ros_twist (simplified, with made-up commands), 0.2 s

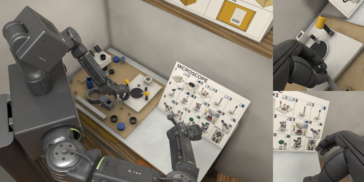R 550 -92 270, 0 31 -95, 100 -1 0, 55, tips 13 6 104, 20 73 105, 5 73 106, -8 34 55, -18 32 50. L 393 327 70, 1 3 -100, -94 -33 -3, 7, tips 12 -29 105, 21 -48 106, 5 -49 105, -8 -35 50, -18 -35 45. Base. Camera 149 -554 1278, 21 59 -78, 94 -34 0

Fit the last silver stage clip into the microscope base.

right_twist: {linear: {x: 0.000, y: 0.000, z: 0.000}, angular: {x: 0.00, y: 0.00, z: 0.00}}
right_gripper: {position: 0.055}
right_thumb: {thumb_x: 0.000, thumb_y: 0.000, thumb_z: 0.000}
right_index: {index_x: 0.000, index_y: 0.000, index_z: 0.000}
right_middle: {middle_x: 0.000, middle_y: 0.000, middle_z: 0.000}
right_ring: {ring_x: 0.000, ring_y: 0.000, ring_z: 0.000}
right_little: {little_x: 0.000, little_y: 0.000, little_z: 0.000}
left_twist: {linear: {x: 0.195, y: 0.142, z: 0.051}, angular: {x: -0.14, y: 0.19, z: 0.01}}
left_gripper: {position: 0.000}
left_thumb: {thumb_x: 0.000, thumb_y: 0.000, thumb_z: 0.000}
left_index: {index_x: 0.000, index_y: 0.000, index_z: 0.000}
left_middle: {middle_x: 0.000, middle_y: 0.000, middle_z: 0.000}
left_ring: {ring_x: 0.000, ring_y: 0.000, ring_z: 0.000}
left_little: {little_x: 0.000, little_y: 0.000, little_z: 0.000}
cmd_vel: {linear: {x: 0.000, y: 0.000}, angular: {z: 0.00}}
